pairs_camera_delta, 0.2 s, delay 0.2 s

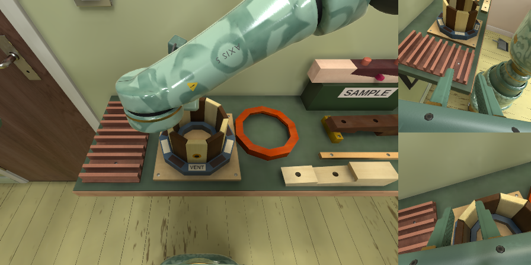R -51 -91 446, 5 -22 97, 100 6 -4, 34. L -392 -2 337, 83 23 50, 13 80 -58, 34. Base. Head 0 54. Camera 470, 0 -59 -81

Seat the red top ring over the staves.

R: position x=+31 y=-20 z=+3 rotation rx=+0.0 ry=-12.2 rz=-17.0 grip=+12 | L: position x=+0 y=+0 z=+0 | base forward=+0 left=+0 turn_left=+0.0 | head pan=+0.0 tilt=-0.1
